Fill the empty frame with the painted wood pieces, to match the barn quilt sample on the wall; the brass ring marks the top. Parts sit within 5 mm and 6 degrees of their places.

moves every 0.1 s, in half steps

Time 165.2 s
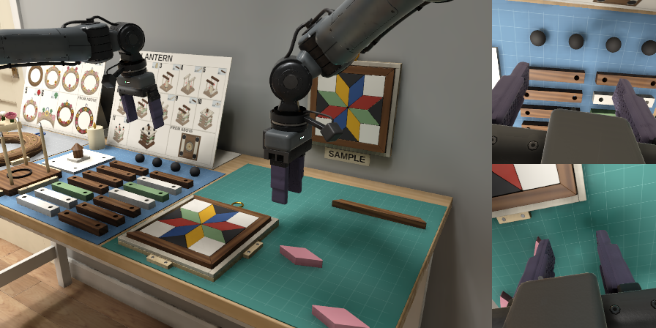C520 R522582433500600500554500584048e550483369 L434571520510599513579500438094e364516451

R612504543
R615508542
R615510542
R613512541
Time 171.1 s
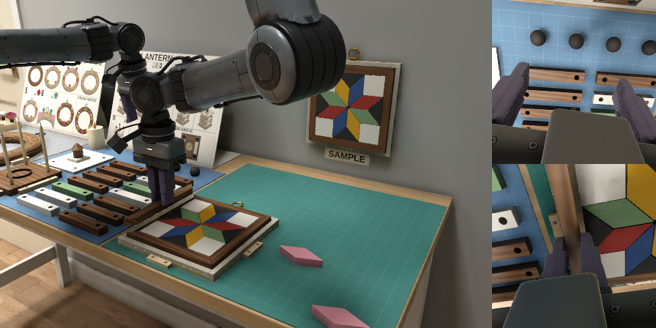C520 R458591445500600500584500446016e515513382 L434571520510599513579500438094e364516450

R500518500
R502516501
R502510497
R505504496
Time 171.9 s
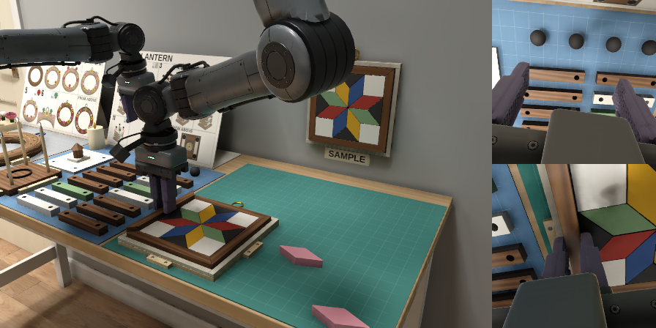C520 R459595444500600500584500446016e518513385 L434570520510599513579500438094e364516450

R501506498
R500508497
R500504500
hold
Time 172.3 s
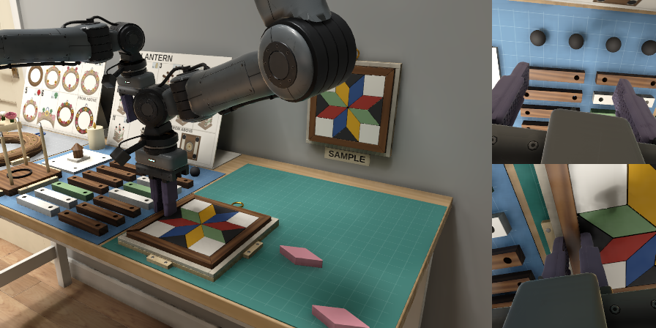C520 R459596444500600500584500446016e518513386 L434570520510599513579500438094e364516450

hold
hold
R500500500500500500510
R500500500500500500508
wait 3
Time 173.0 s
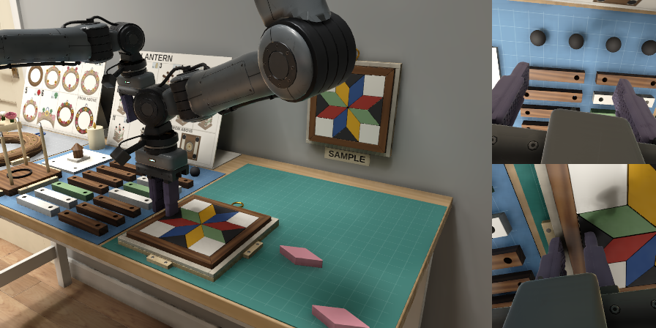C520 R459596444500600500584500446024e518513386 L434570520510599513579500438094e364516450

hold
R500494500
R499484502
R501468496
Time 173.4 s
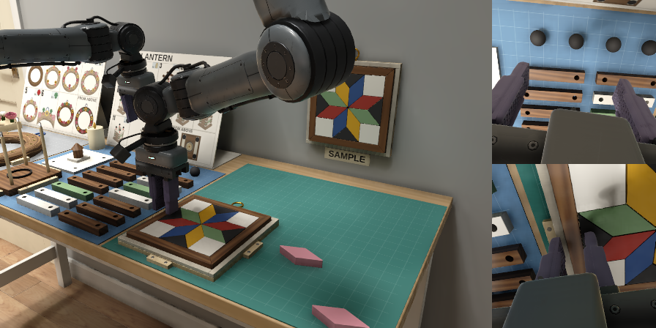C520 R459594444500600500584500446024e518513384 L434570520510599513579500438094e364516450

R501450488
R508436469500500500540
R514426446500500500540
R522428425498500499540
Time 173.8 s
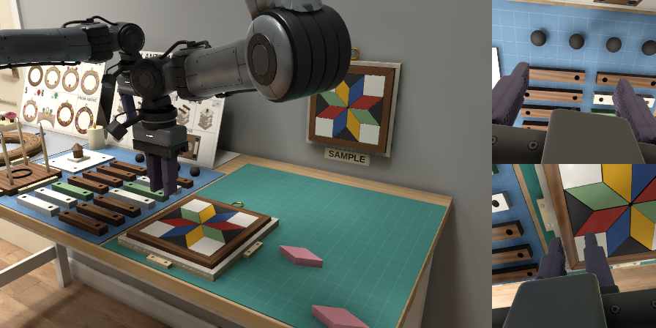C520 R460580437499600500584501446024e514510370 L434570521510599513579500438094e364516450

R524438414498498499540
R523450416500498500540
R520464423500500500540
R517476438500500500538
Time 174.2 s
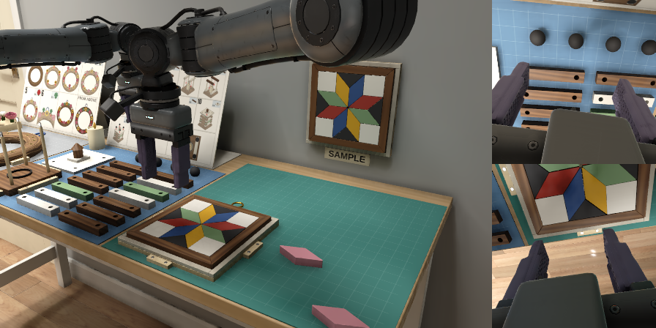C520 R465569419500600500585500447069e528498362 L434571520510599513579500438094e364516450

R511488461e550480523
R504496481e516494509
Re503498500
R501502496498500499500
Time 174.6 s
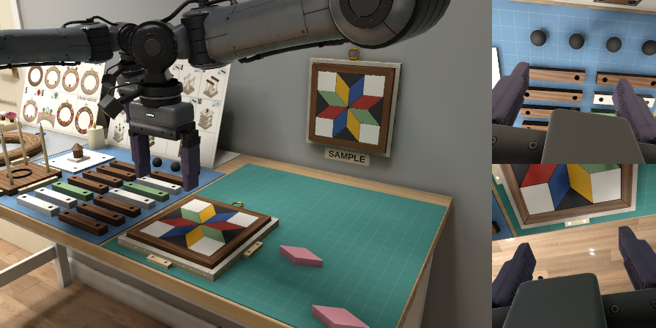C520 R467567414499600500585501447094e536495365 L434570520510599513579500438094e364516451

hold
R500500500
hold
hold
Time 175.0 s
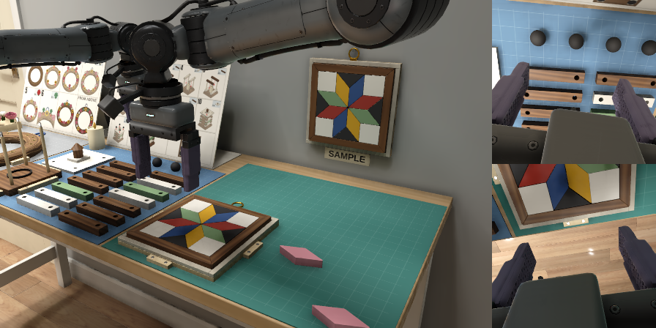C520 R467567414500600500585500447094e535495364 L434570520510599513579500438094e364516450

hold
hold
hold
hold
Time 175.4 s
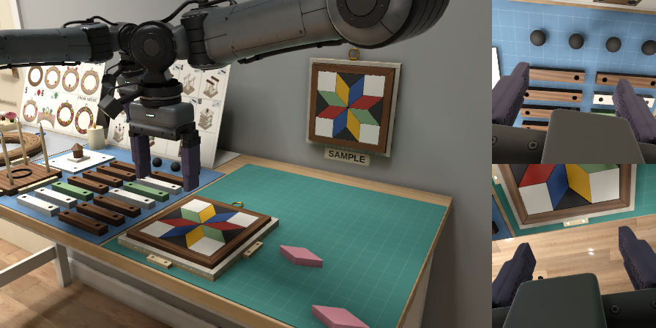C520 R467567414500600500585500447094e535495364 L434570520510599513579500438094e364516450

hold
hold
hold
hold
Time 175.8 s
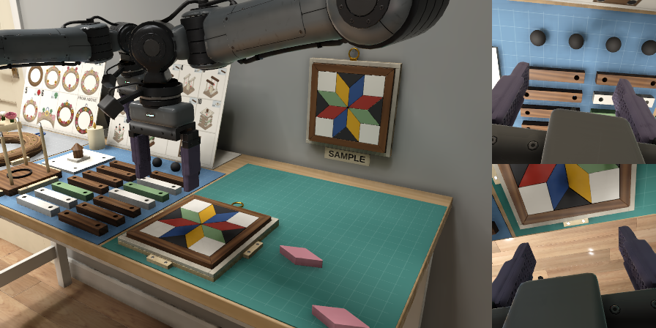C520 R467567414500600500585500447094e535495364 L434570520510599513579500438094e364516450

done
